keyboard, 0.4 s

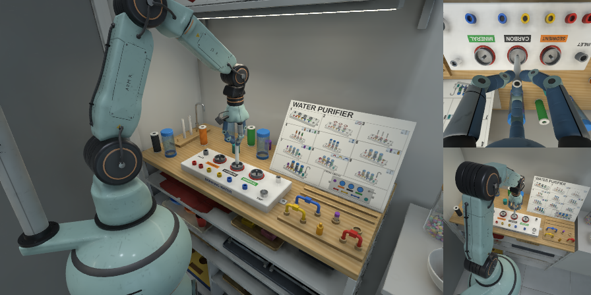R 34 432 839, 0 100 0, -31 0 95, 10, tips 0 -12 146, 11 7 146, -12 7 146. Base. Camera 591, -3 48 88, 100 5 0

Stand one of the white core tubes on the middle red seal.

> f10 x10
